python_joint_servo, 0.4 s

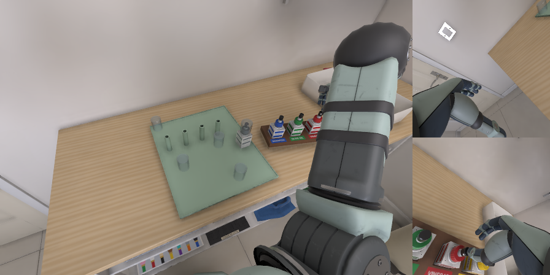R joints 139 36 -70 78 -38 -10 5, 355 -712 144, 0 0 -100, 70 -71 0, 27, tips 13 20 104, 20 59 105, 5 59 106, -8 34 55. L joints 158 -8 -42 124 -39 -5 -15, 457 325 204, 0 0 -100, -100 0 0, 81, tips 13 10 103, 18 -89 104, 3 -89 105, -11 -90 102. Torso joints 669. Base. Head -33 48. Camera 119 -45 599, 56 -36 -75, -54 -84 0
right.servo_j([2.427, 0.633, -1.228, 1.364, -0.670, -0.172, 0.091])
right.gripper.move(0.027)
right.move_thumb(0.013, 0.020, 0.104)
right.move_index(0.020, 0.059, 0.105)
right.move_middle(0.005, 0.059, 0.106)
right.move_ring(-0.008, 0.034, 0.055)
left.servo_j([2.751, -0.137, -0.731, 2.161, -0.680, -0.089, -0.259])
left.gripper.move(0.081)
left.move_thumb(0.013, 0.010, 0.103)
left.move_index(0.018, -0.089, 0.104)
left.move_middle(0.003, -0.089, 0.105)
left.move_ring(-0.011, -0.090, 0.102)
torso.move(0.669)
base.move(0.000, 0.000, 0.000)
head.move(-0.574, 0.845)

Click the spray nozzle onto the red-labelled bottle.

right.servo_j([2.417, 0.642, -1.220, 1.358, -0.665, -0.162, 0.090])
right.move_index(0.020, 0.058, 0.106)
right.move_ring(-0.008, 0.034, 0.056)
